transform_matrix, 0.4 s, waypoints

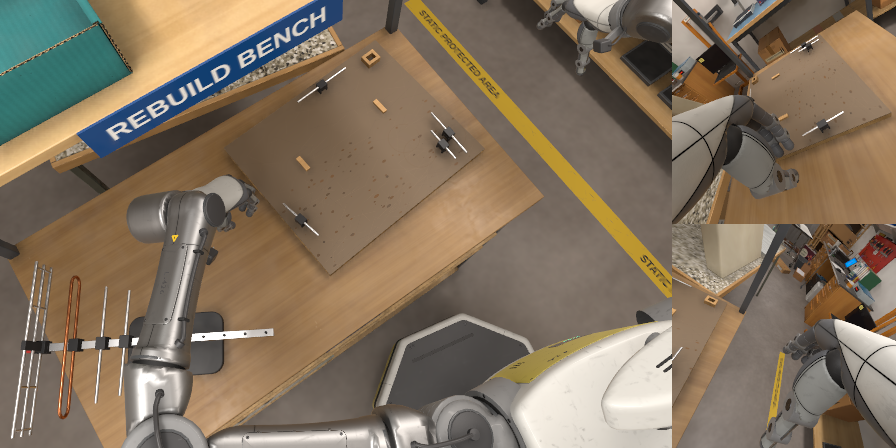R 632 -297 276, 0 0 -100, 100 0 0, 104, tips 9 -10 133, 25 112 135, 7 113 135, -11 113 131. L 590 409 166, -1 2 -100, -47 88 2, 25, tips 15 -30 134, 26 -71 135, 7 -71 136, -11 -44 71. Base. Camera 231 357 1098, 28 -12 -95, -39 -92 0
right matrix: 0.000 1.000 -0.002 0.632 1.000 0.000 -0.002 -0.297 -0.002 -0.002 -1.000 0.276; gripper: 0.104; thumb: 0.009 -0.010 0.133; index: 0.025 0.112 0.135; middle: 0.007 0.113 0.135; ring: -0.011 0.113 0.131
left matrix: -0.882 -0.471 -0.015 0.590 -0.471 0.882 0.019 0.409 0.004 0.023 -1.000 0.166; gripper: 0.025; thumb: 0.015 -0.030 0.134; index: 0.026 -0.071 0.135; middle: 0.007 -0.071 0.136; ring: -0.011 -0.044 0.071
base: 0.000 0.000 0.000

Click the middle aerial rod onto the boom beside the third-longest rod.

right matrix: 0.000 1.000 -0.002 0.632 1.000 0.000 -0.001 -0.297 -0.001 -0.002 -1.000 0.275
left matrix: -0.582 -0.813 -0.007 0.687 -0.813 0.582 0.014 0.311 -0.007 0.014 -1.000 0.141; ring: -0.011 -0.044 0.070
